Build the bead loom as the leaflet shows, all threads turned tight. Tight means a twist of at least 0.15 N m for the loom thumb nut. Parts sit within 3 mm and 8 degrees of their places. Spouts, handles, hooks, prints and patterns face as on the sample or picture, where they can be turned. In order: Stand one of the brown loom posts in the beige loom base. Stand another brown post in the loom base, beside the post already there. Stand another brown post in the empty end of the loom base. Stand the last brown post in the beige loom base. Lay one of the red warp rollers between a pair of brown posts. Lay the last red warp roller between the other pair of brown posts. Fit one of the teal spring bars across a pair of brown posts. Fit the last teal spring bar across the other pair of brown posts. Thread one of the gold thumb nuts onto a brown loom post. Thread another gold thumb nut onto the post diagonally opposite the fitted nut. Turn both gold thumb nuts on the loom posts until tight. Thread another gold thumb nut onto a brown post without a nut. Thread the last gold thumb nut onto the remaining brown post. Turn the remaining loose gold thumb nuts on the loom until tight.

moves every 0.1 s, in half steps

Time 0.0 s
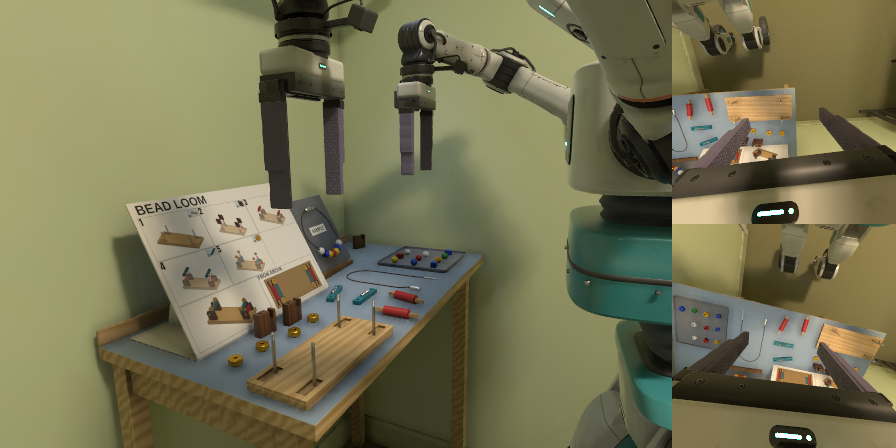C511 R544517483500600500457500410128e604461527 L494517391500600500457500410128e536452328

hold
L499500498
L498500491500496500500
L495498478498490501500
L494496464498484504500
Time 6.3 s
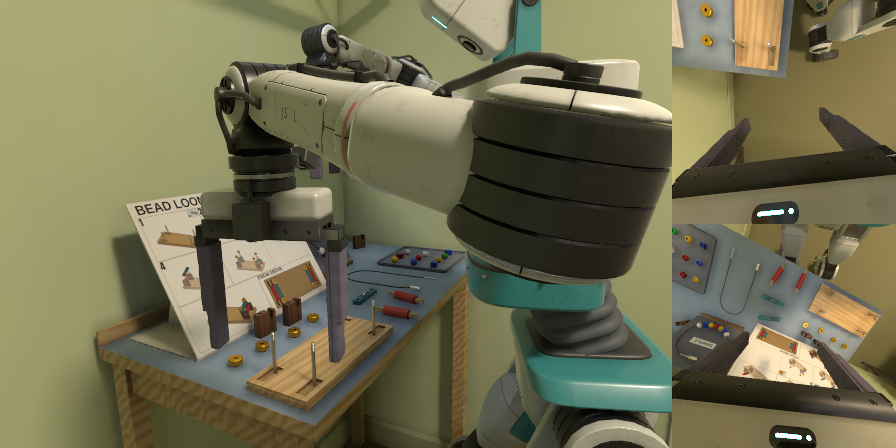C511 R496517483501600500476500403128e546461538 L485555362500600500596500473128e530505304

hold
hold
hold
hold
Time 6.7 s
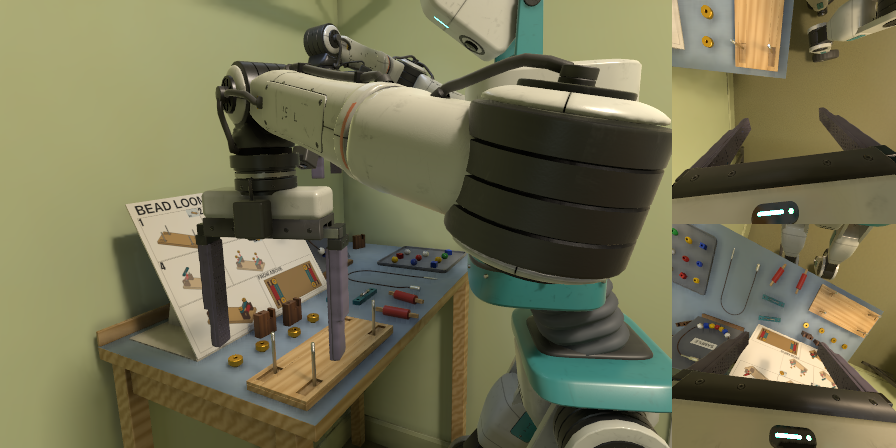C511 R497517484500600500475500403128e547461538 L485555362500600500596500472128e530505304

hold
R508510522500512500460
R516522549500526500460
R522532572500536500460
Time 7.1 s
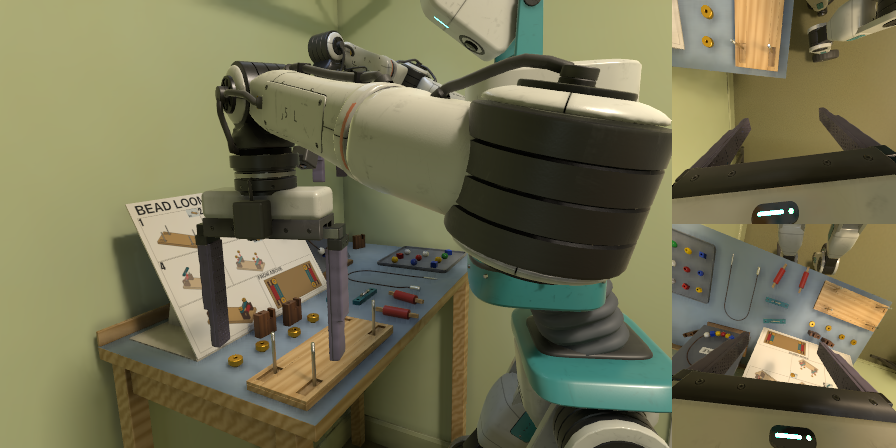C511 R499520491500600500463500407128e550463542 L485555362500600500596500472128e529505304

R525538585500542500500
R526540592500546500460e562526555
R525542595500548500460
R524542596502550499463
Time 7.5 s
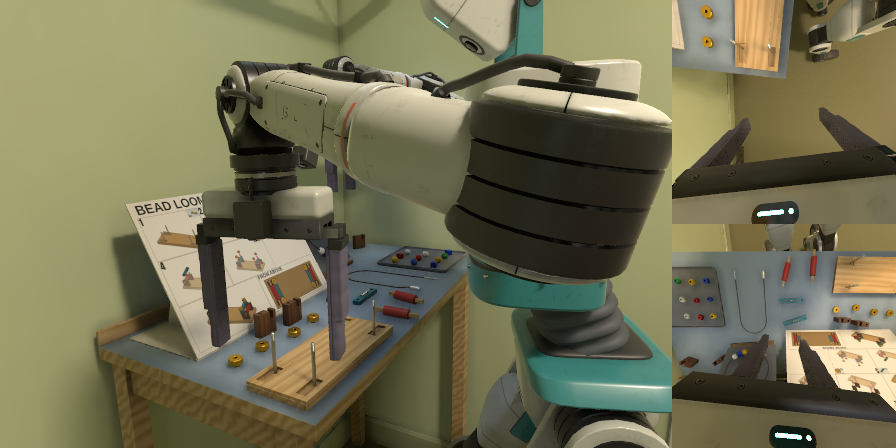C511 R505529511499600500433499426046e563469555 L485555362500600500596500472128e530505304

R524542596500550497500
R522542598502548499500
R521542599500548500500e559534529
R518544599500550500500e554532523
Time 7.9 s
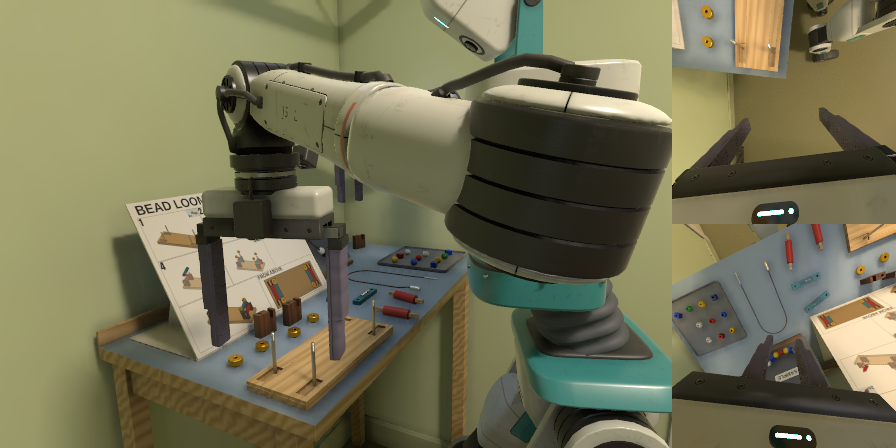C511 R509537530500600499413500451041e577478563 L485555362500600500596500472128e530505304

R515542598502550499500e549534519
R515542598503550500500e543532514
R515542598503550500500e537528511
R511542599500548500500e530526509
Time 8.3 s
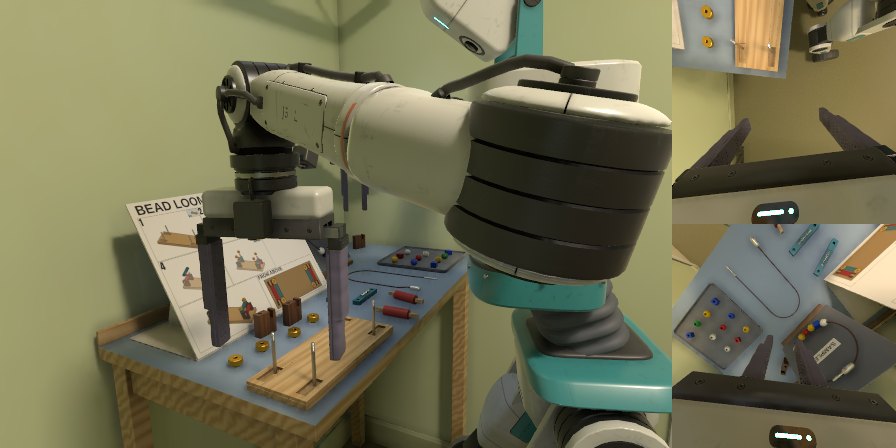C511 R513548554500600500400500492041e586485566 L485555362500600500596500472128e530505304

R509544601500548500500e522518505
R509544601503550500500e515514503
R506540600503550500500
R505542599501548502500
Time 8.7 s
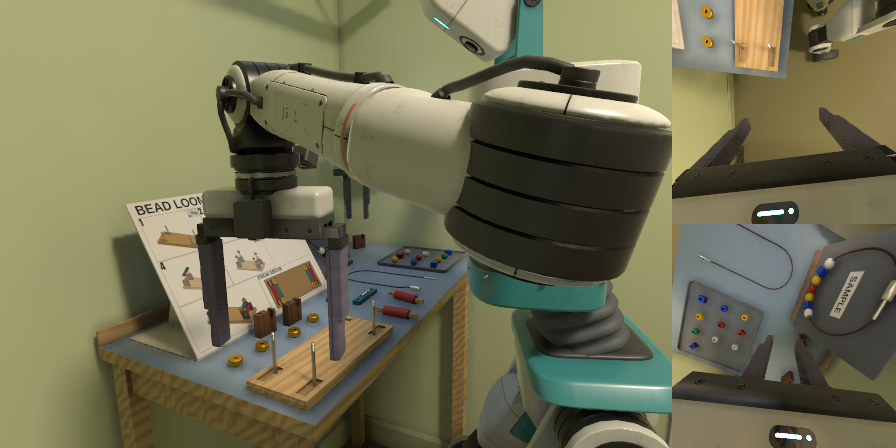C511 R515556573500600499403500525041e590489567 L485555362500600500596500472128e529505304

R504544600501548502500
R501542600502550499500
R500540598502548499500
R498540597503546500500
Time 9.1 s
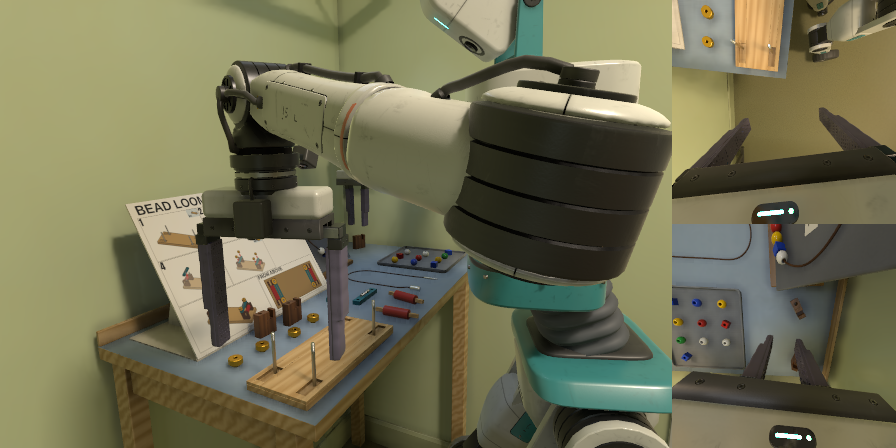C511 R516566598501600499422501562041e584491566 L485555362500600500596500472128e529505304

R497538592503544500500
R493532577501538502500
R494524559501530502500
R495512532503516500500
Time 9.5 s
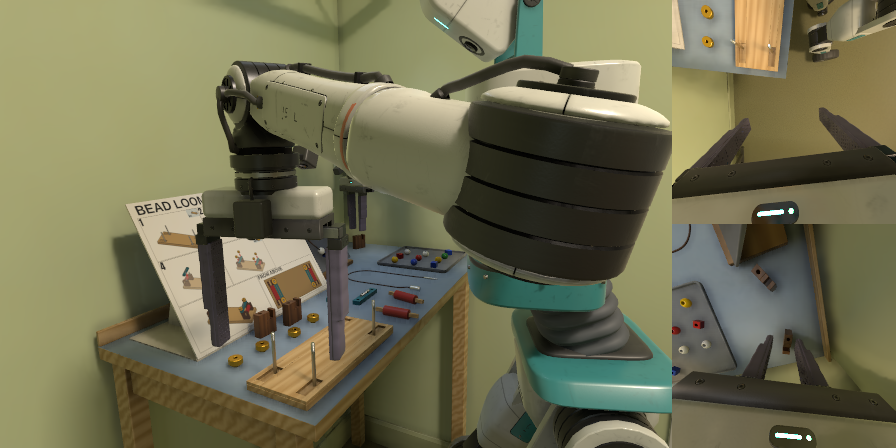C511 R516573613501600499441501581041e572495564 L485555362500600500596500472128e529505304

R496504511
hold
hold
R494516499501496502500
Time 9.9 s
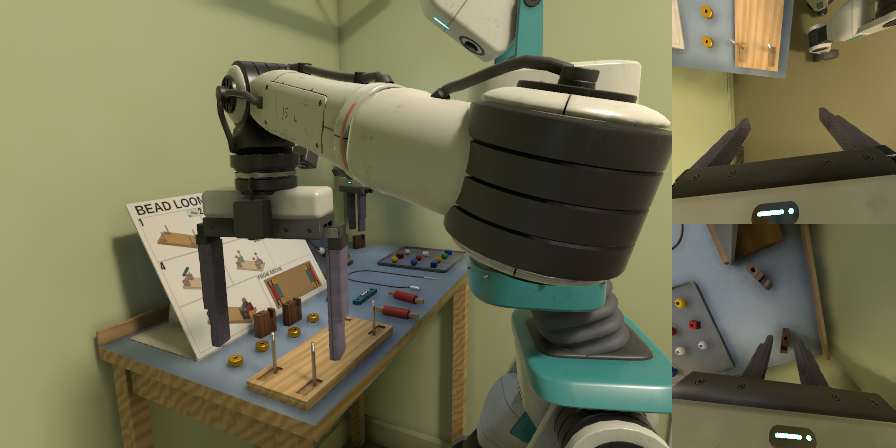C511 R516573614501600500441500581041e570495564 L485555362500600500596500472128e529505304

R490532500501492502500
R492538499
R497536500
R500526500
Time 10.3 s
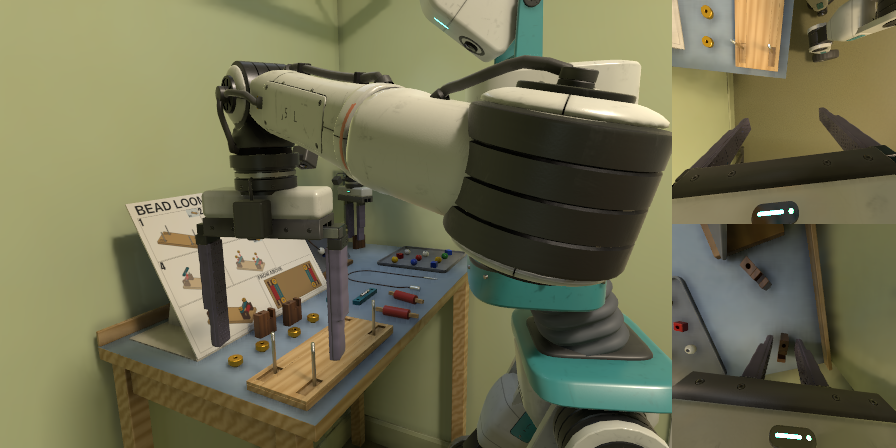C511 R514581614500600500438500579041e568499563 L485555362500600500596500472128e529505304

R498516501
hold
R499502498
hold
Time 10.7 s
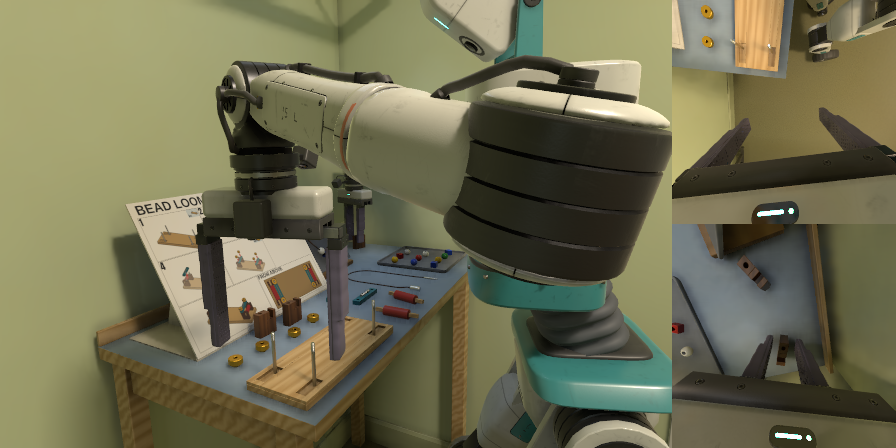C511 R514583614500600500438500579041e568500563 L485555362500600500596500472128e529505304

hold
hold
R500500500500500500460
hold
hold
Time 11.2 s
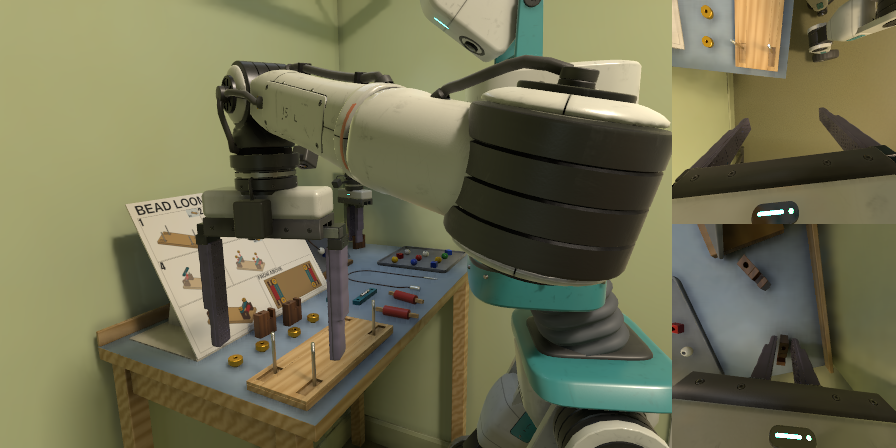C511 R514583614500600501438499579017e568500563 L485555362500600500596500472128e529505304

hold
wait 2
R500498500
R501484492500498500500
R501466479
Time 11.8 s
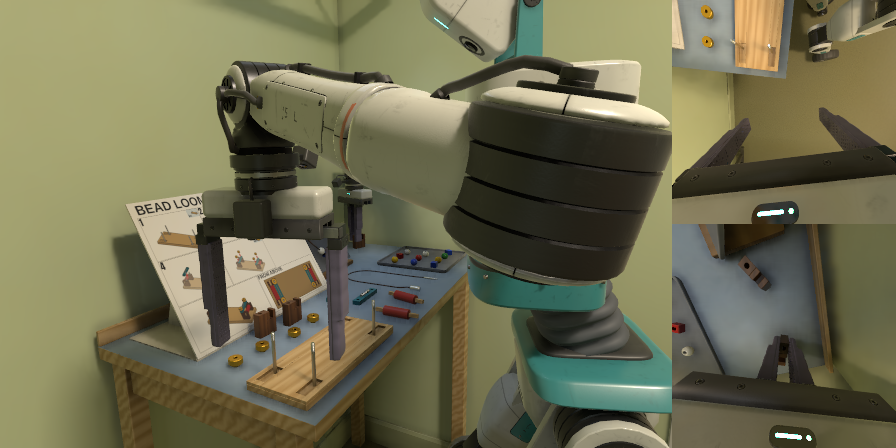C511 R514581613500600501438499578015e569499563 L485555362500600500596500472128e529505304

R502454458498498501500e544460513
R502452439497496500500e553462511
R503456418499496498500
R503464402499494498500
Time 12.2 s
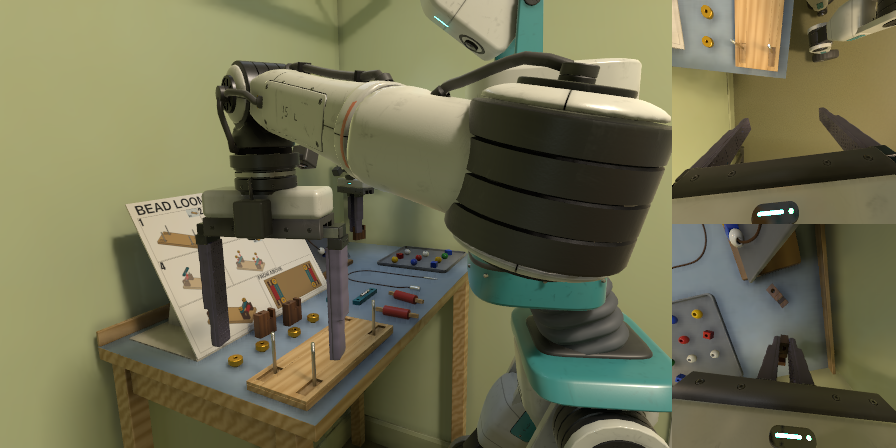C511 R514571601500600501436499577015e581492566 L485555362500600500596500472128e530505304

R503472395499494498500
R503478392497494500500
R503486389497494500500
R502492388497494500500
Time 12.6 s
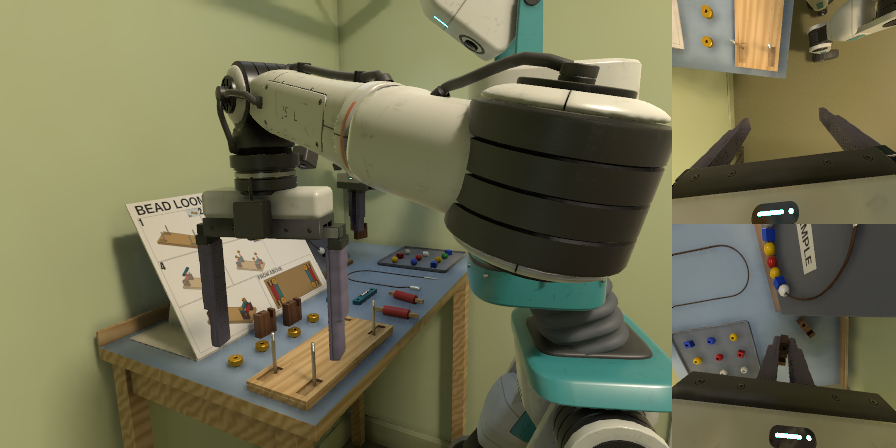C511 R515566577499600501433499574015e589491567 L485555362500600500596500472128e530505304

R502494388499492498500
R502494388499492498500e493488498
R503494389497494500500
R503492389497494500500
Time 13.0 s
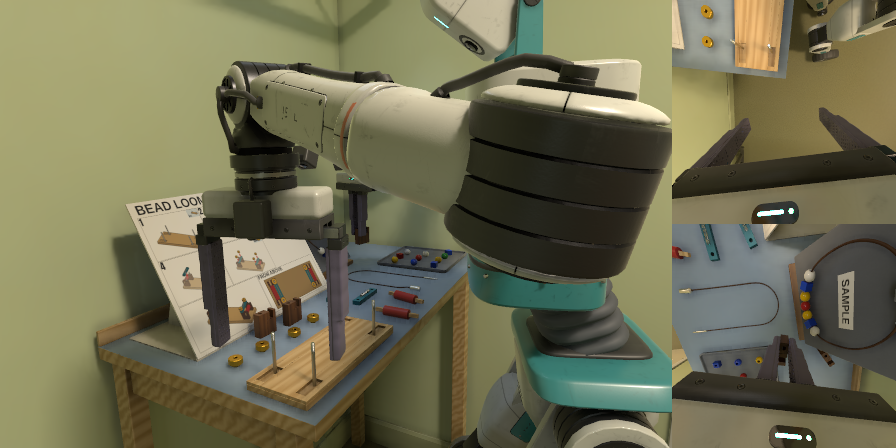C511 R515565553499600501429499571015e589490567 L485555362500600500596500472128e529505304

R502494388497494500500
R502494388497494500500
R503494389499492498500e453476489
R502492391499492498500e443470484
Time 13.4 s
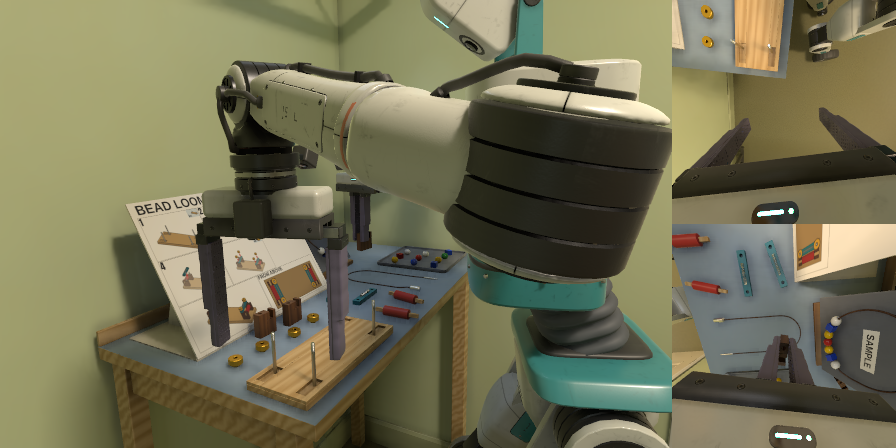C511 R515564532499600501426499568015e581486565 L485555362500600500596500472128e529505304

R502492391497494500500e440472479
R502494391497494500500e436472475
R503494392499494498500
R503492389500494500500
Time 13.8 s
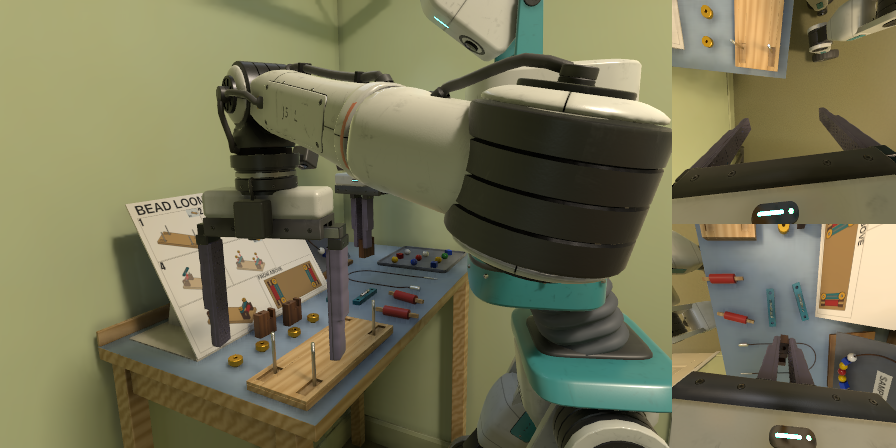C511 R516562505500600501423500563015e565479559 L485555362500600500596500472128e529505304

R503492389498494501500
R502494391497494500500
R502494391497494500500e423476434
R502492391498494501500e427474425
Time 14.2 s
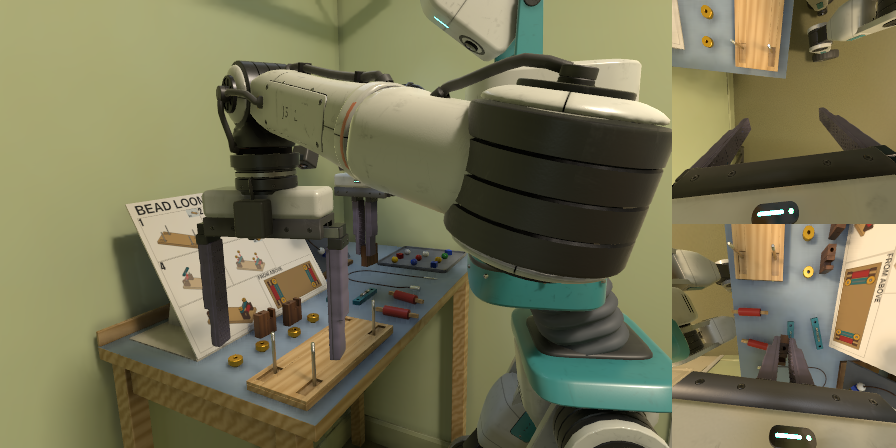C511 R516561484500600501420500560015e547474546 L485555362500600500596500472128e529505304

R502492391498494501500e431480417
R502494391497492500500e435486414
R502496391499492498500
R501498393498494501500
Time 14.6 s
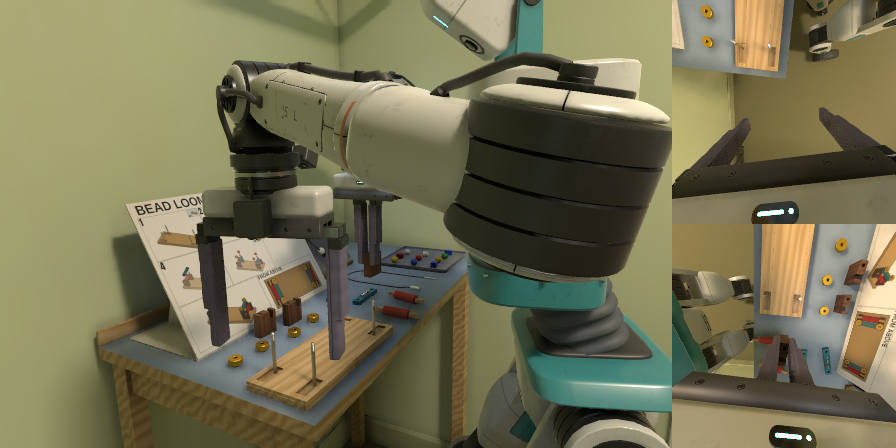C511 R516559457500600501417500555015e532470527 L485555362500600500596500472128e529505304

R503502402498496501500
R503506415498496501500
R501508438497496500500
R499508460
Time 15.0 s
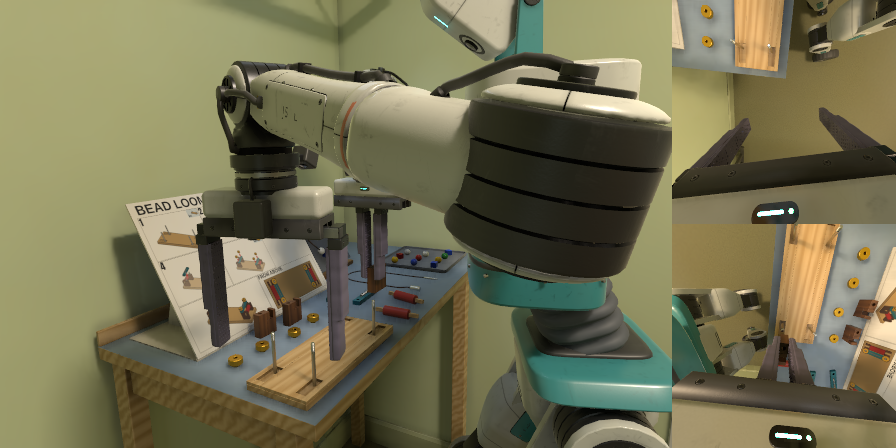C511 R517560438500600500415500553015e525471510 L485555362500600500596500472128e529505304

R499506483498498501500
R499504496
R500502500500500500500
hold
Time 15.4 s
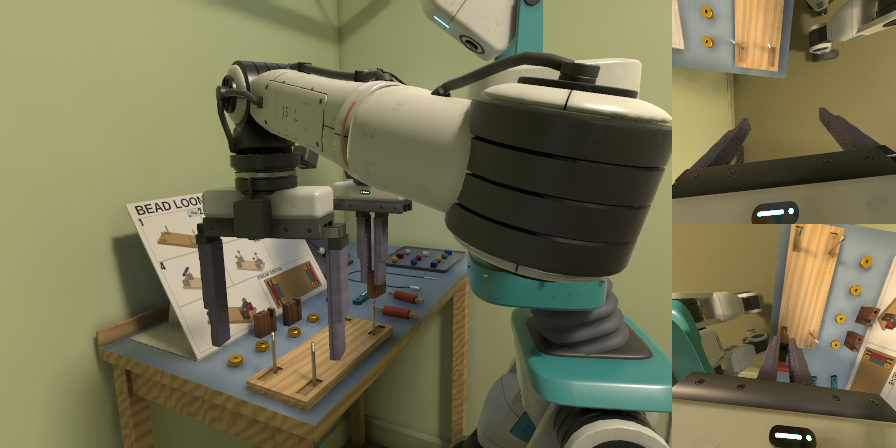C511 R517561436500600500415500552015e524472508 L485555362500600500596500472128e530505304

hold
R498504501
R497508500
R497508500500498500500
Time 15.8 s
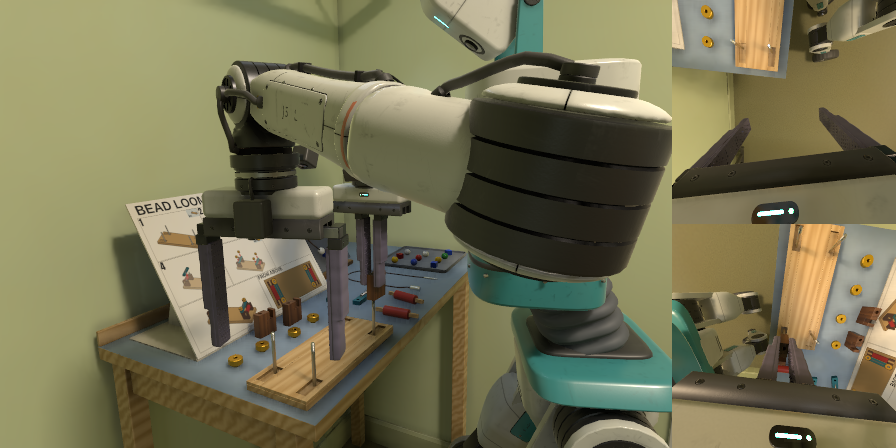C511 R517562436500600500415500552015e524473508 L485555362500600500596500472128e530505304

R499508498
R500508500
R500508500
hold
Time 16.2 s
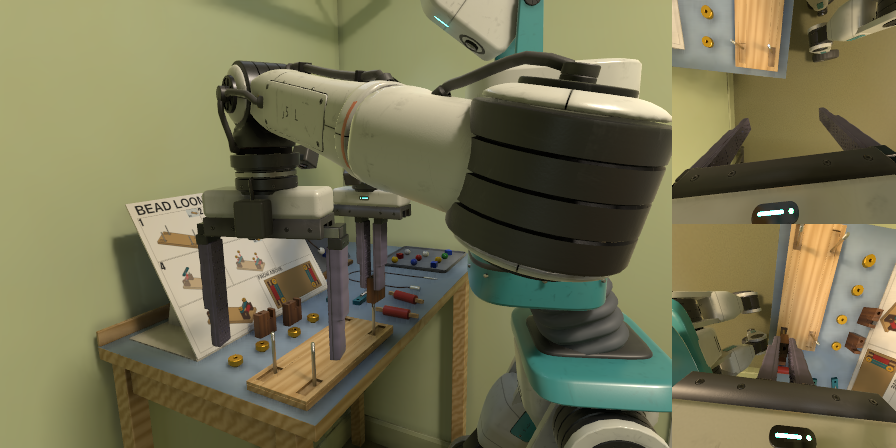C511 R516564436500600500414500551015e523473507 L485555362500600500596500472128e530505304

hold
hold
R500512500
R500526497
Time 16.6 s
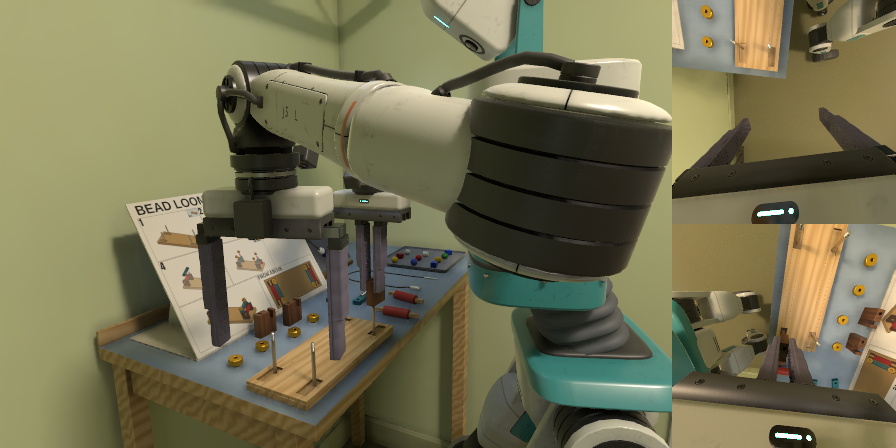C511 R516566436500600500414500551015e523474507 L485555362500600500596500472128e530505304

R500542497
R497554497e490522485
R497566500
R496542498
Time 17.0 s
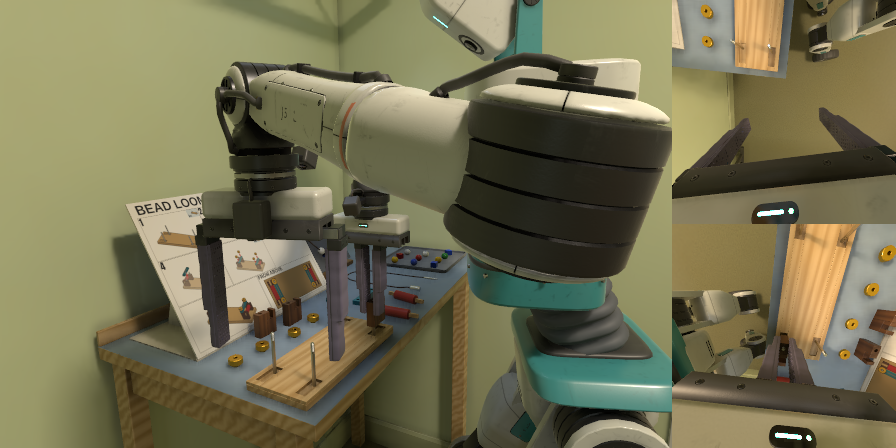C511 R516575436500600500414500551015e521479505 L485555362500600500596500472128e530505304

R499524498
R500512500
R501506502
R504504505
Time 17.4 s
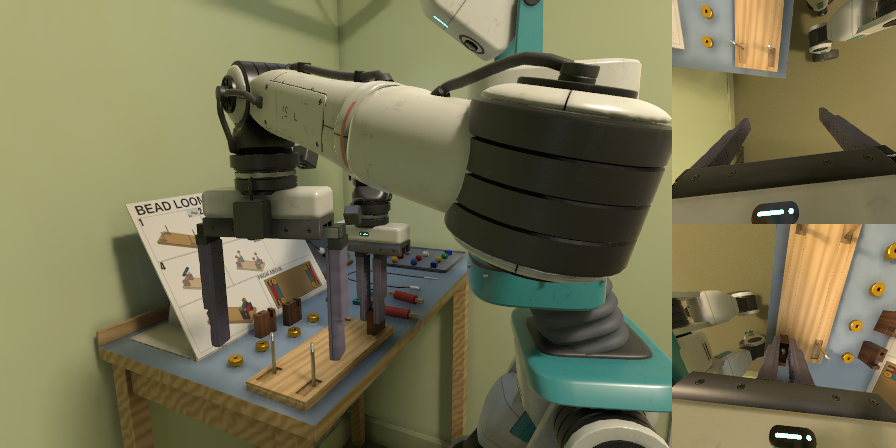C511 R516579436500600500414500551015e520481504 L485555362500600500596500472128e530505304

hold
R503504503
R501506502502502499500
R501508502
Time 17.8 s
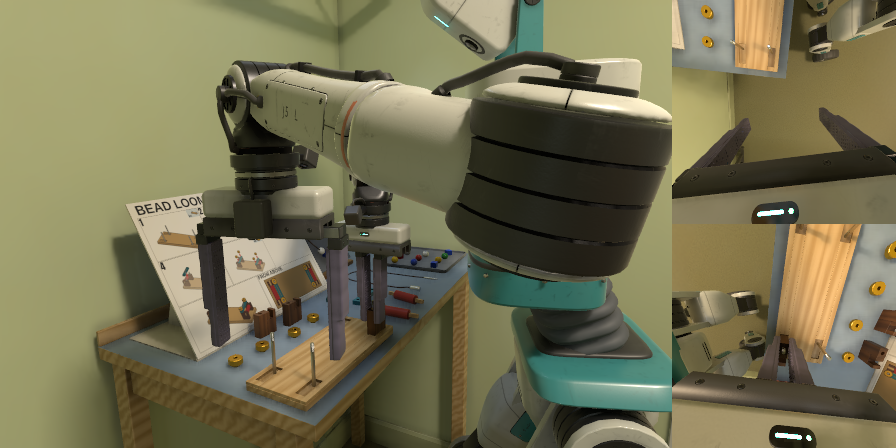C511 R516579436500600500415500552015e520481504 L485555362500600500596500472128e530505304

hold
hold
R501502502
R501498502
R498498501
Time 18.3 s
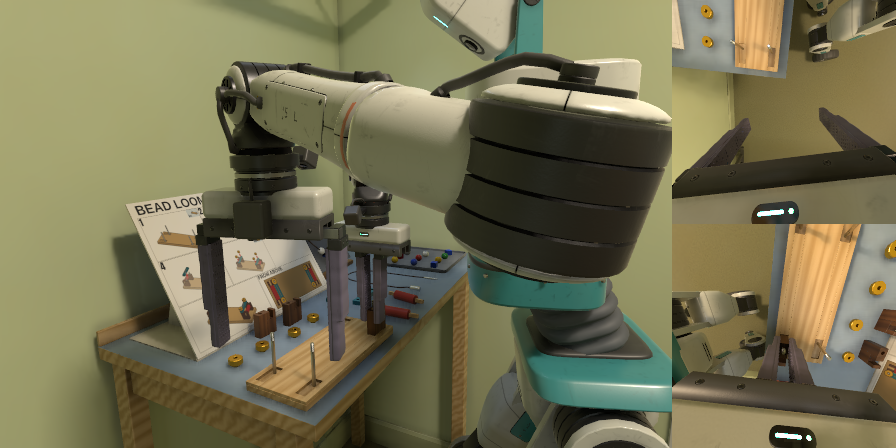C511 R516579436500600500415500552015e520481504 L485555362500600500596500472128e530505304

R496498501
R500500497
R505500496
R503500500
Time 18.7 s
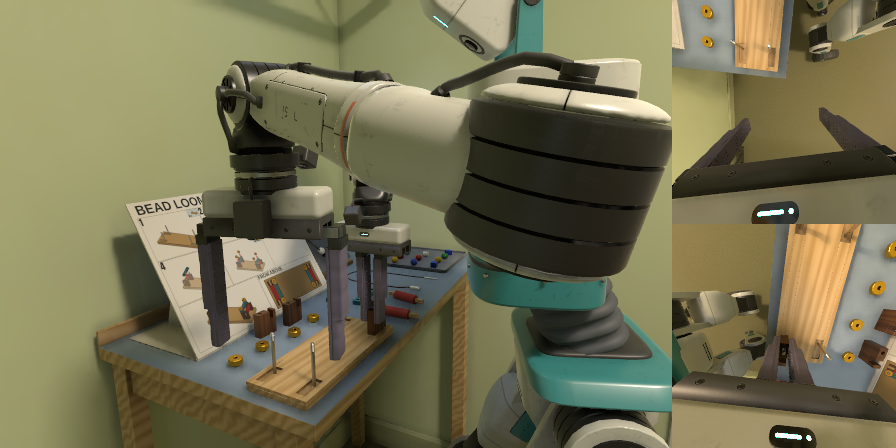C511 R516579436500600500415500552015e520481504 L485555362500600500596500472128e530505304

R499500506
R501500504
R507502502
R506506501
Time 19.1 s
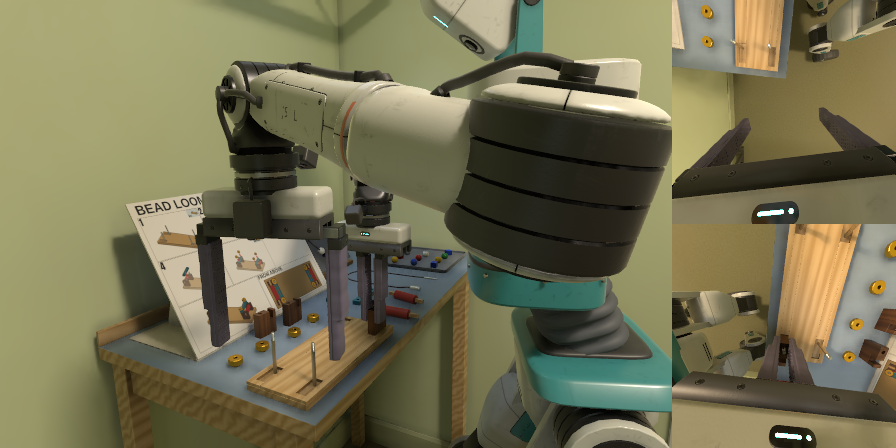C511 R516579436500600500415500552015e520481505 L485555362500600500596500472128e530505304

R500508500
hold
hold
hold
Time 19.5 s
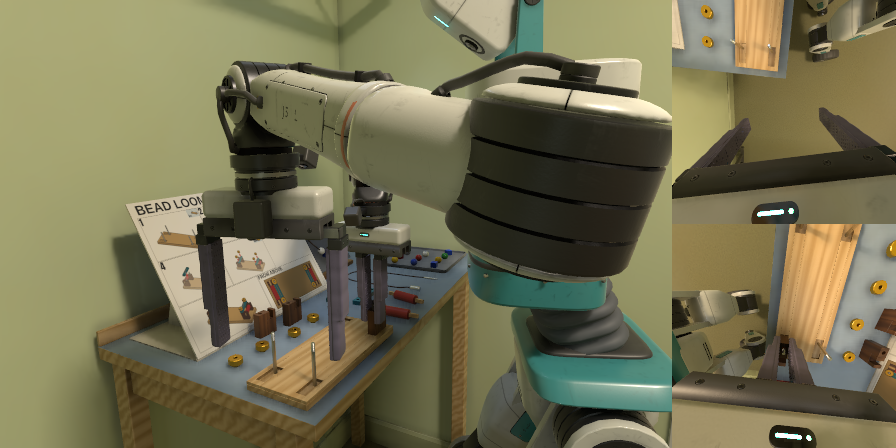C511 R516579436500600501415500552015e520481504 L485555362500600500596500472128e530505304

hold
R500502500
R500498500
R503498500
R506498501
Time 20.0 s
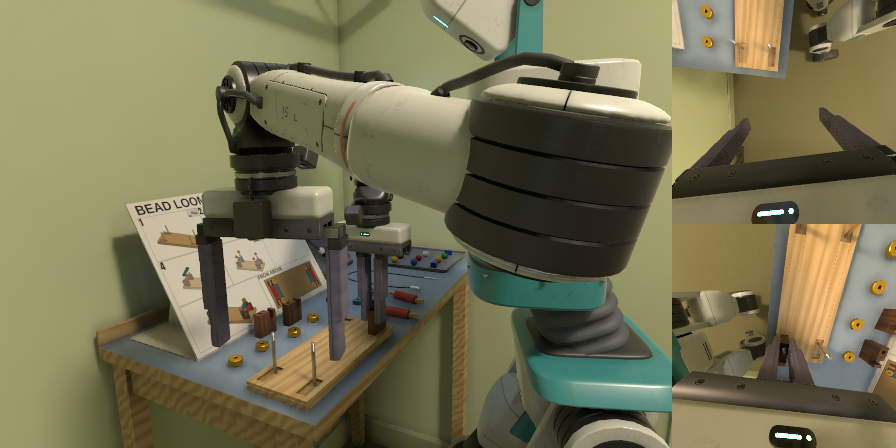C511 R517579436500600500415500552015e520481505 L485555362500600500596500472128e530505304

R501500504
R495500507
R498500501
R502500493
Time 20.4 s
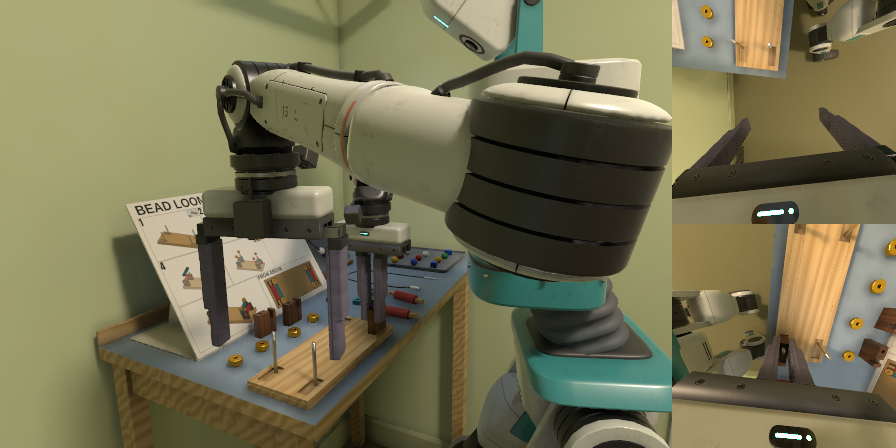C511 R517579436500600500415500552015e520481505 L485555362500600500596500472128e530505304

R498500494
R492502499
R494506499
R500508500
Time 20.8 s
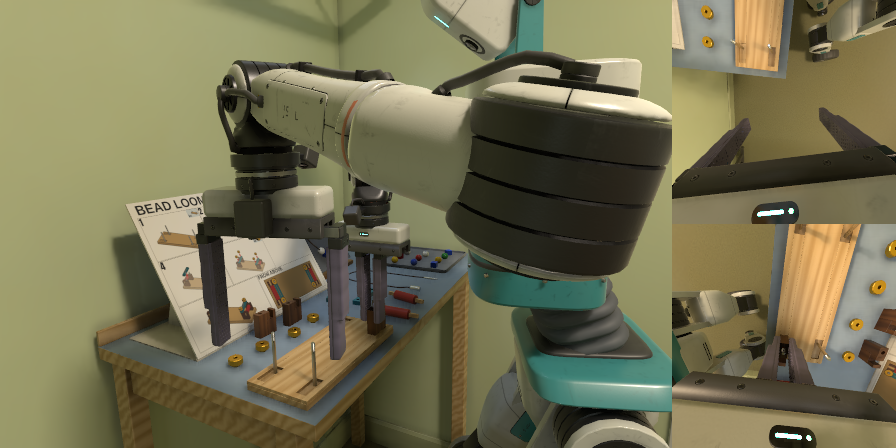C511 R516579436500600500415500552015e520481504 L485555362500600500596500472128e530505304

hold
hold
R500504500500498500500
R500500500500496500500
R497498500
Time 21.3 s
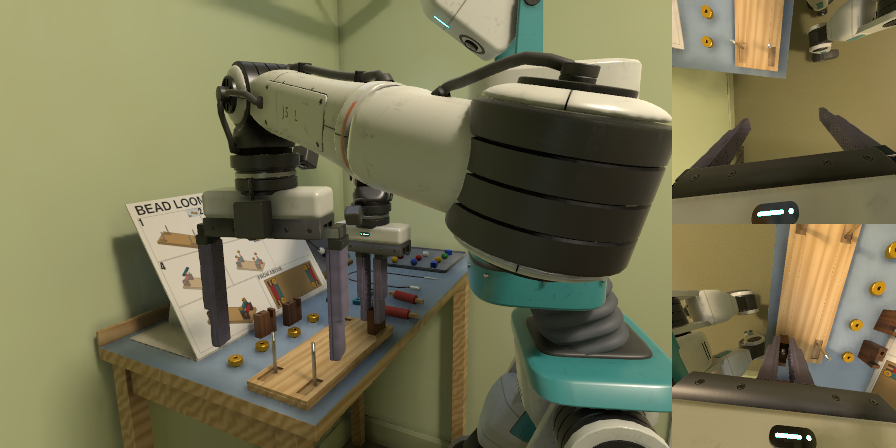C511 R516579436500600500414500551015e520481504 L485555362500600500596500472128e530505304

R494500499
R499500496
R505500493500500500500
R502500499
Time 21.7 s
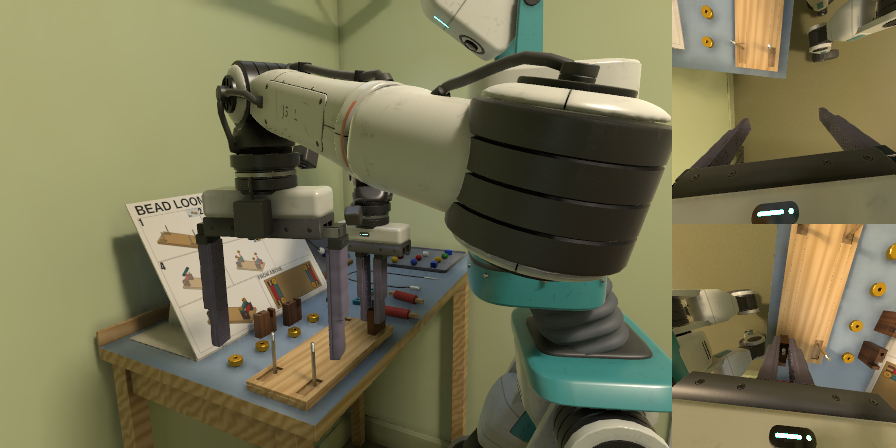C511 R516579435500600500414500551015e520481504 L485555362500600500596500472128e530505304

R496500508
R501500507
R508502501
R506506498
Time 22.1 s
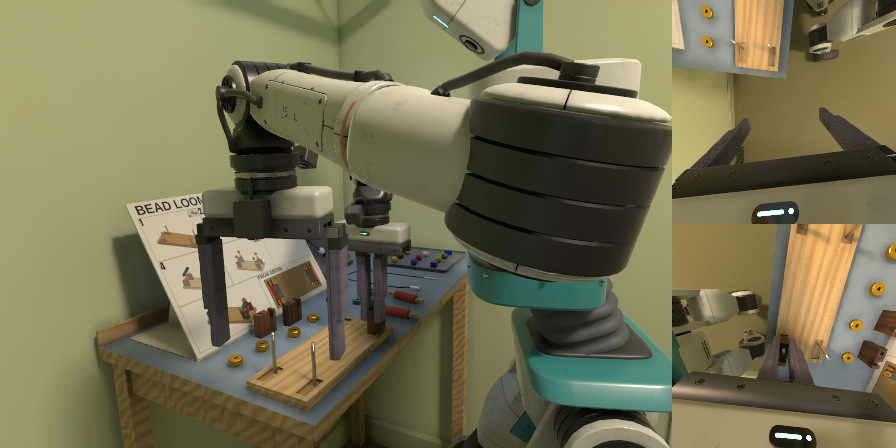C511 R517579436500600500414500551015e520481505 L485555362500600500596500472128e530505304

R500508500
R499508498
hold
hold
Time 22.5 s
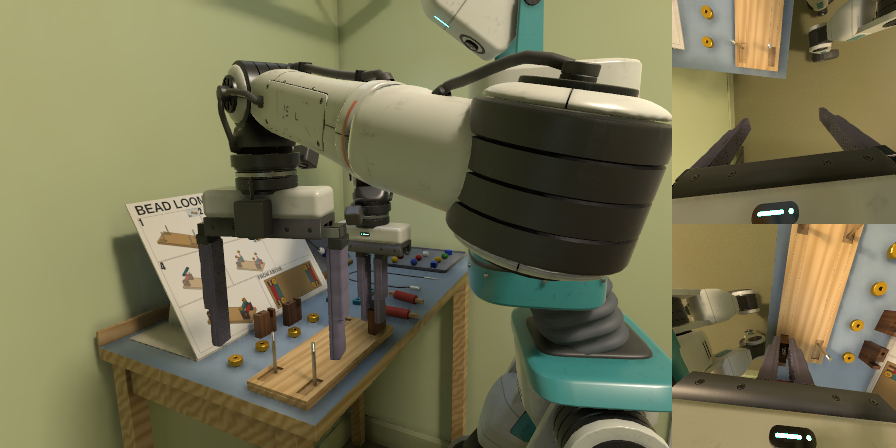C511 R517579436500600500414500551015e520481505 L485555362500600500596500472128e530505304

R500504500500504500500
R500500500
R503498500500504500500
R506500501
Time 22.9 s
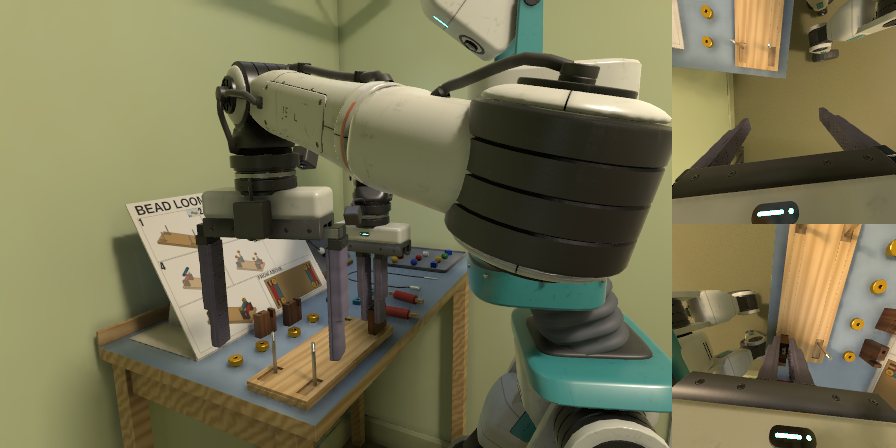C511 R517579436500600500415500553015e520481505 L485555362500600500596500472128e530505304

R501500504
R495500507
R497500500
R504502492
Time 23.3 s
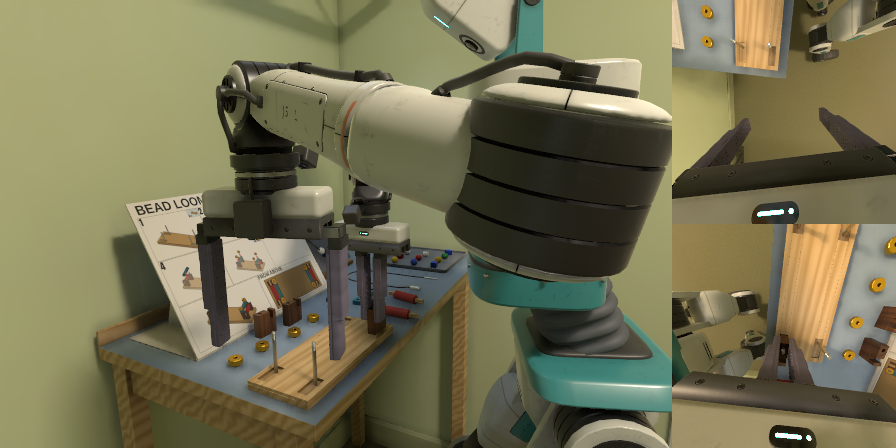C511 R516579436501600500415500553015e520481505 L485555362500600500596500472128e530505304

R498502494
R490502498
R493504501
R500506500
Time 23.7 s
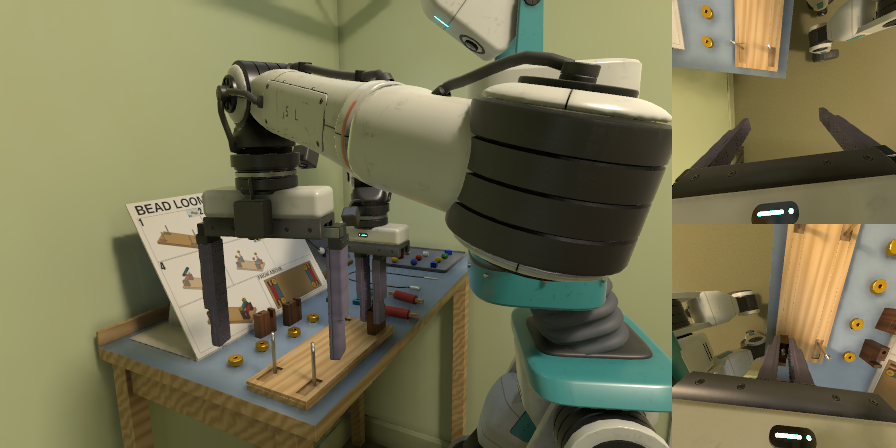C511 R516579436501600500415501553015e520482505 L485555362500600500596500472128e530505304

hold
R503502500
hold
hold
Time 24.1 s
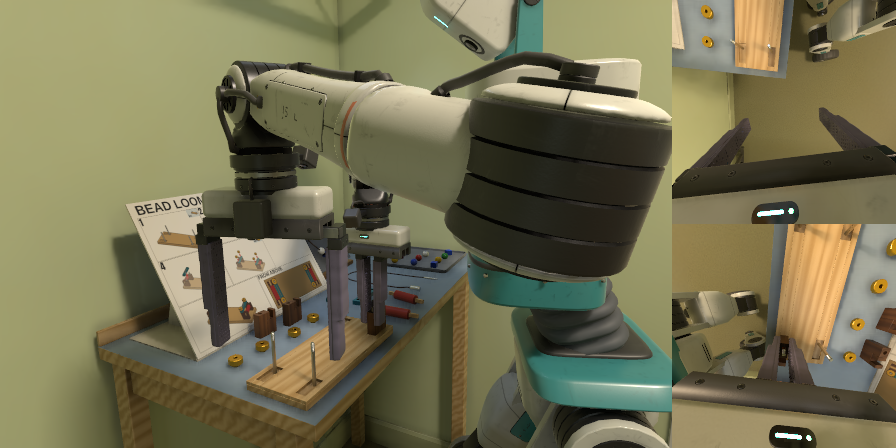C511 R516580436500600500415500553015e520482504 L485555362500600500596500472128e530505304

R500500500500500500526
hold
hold
hold
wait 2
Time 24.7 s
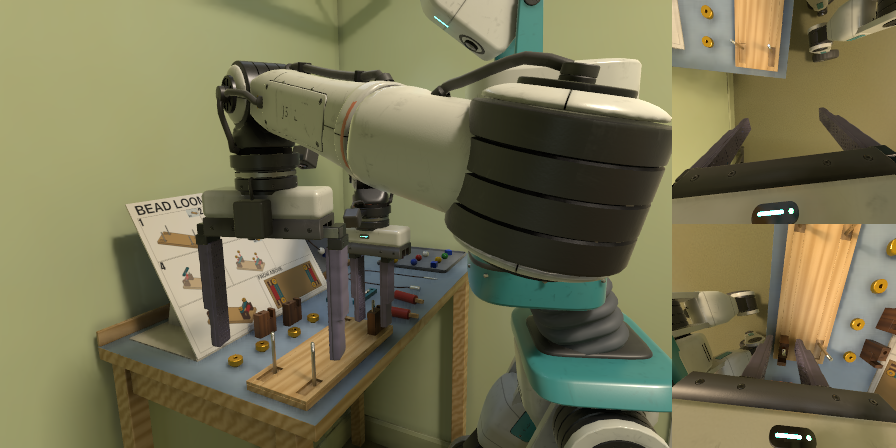C511 R516580436500600500415500553041e520482504 L485555362500600500596500472128e530505304

hold
hold
R500490500
R500472500
R501456504e510470510
